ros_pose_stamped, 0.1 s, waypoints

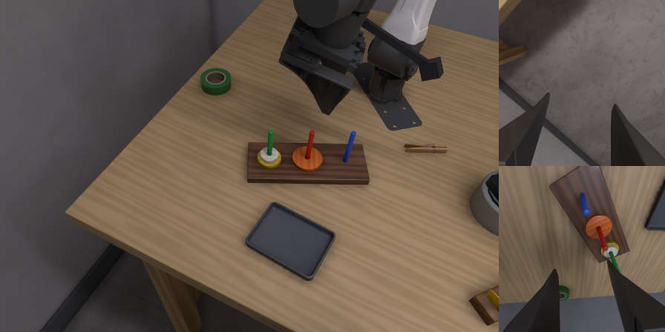R 238 -184 134, 23 -13 -96, 52 85 1, 60. L 397 296 110, -2 -1 -100, 2 100 -2, 75. Camera 469 224 534, -15 -60 -79, -97 24 1
right_pose: {position: {x: 0.2380, y: -0.1835, z: 0.1343}, orientation: {x: 0.269, y: 0.954, z: -0.034, w: 0.131}}
right_gripper: {position: 0.0597}
left_pose: {position: {x: 0.3973, y: 0.2962, z: 0.1100}, orientation: {x: -0.011, y: -1.000, z: 0.008, w: 0.012}}
left_gripper: {position: 0.0750}

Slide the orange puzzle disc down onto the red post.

finished: true
